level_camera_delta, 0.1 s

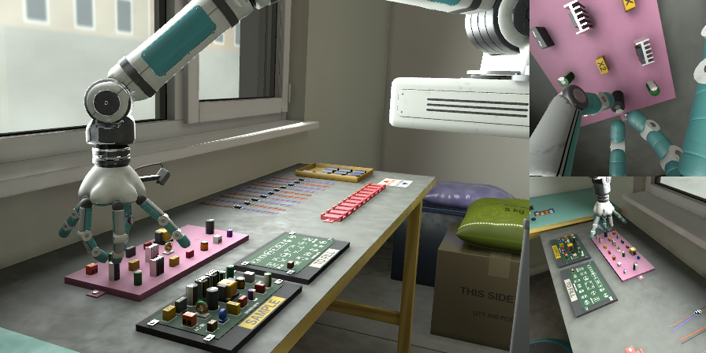R -246 299 867, 0 100 0, -18 0 -98, 24, tips 0 -20 146, 112 -36 129, 12 16 147, -11 16 147, -112 -36 129. Camera 348, 1 18 98, 100 -3 0

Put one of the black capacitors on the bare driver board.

R500501500500500500501t500500500i501500501m501500500r500500500l499500501
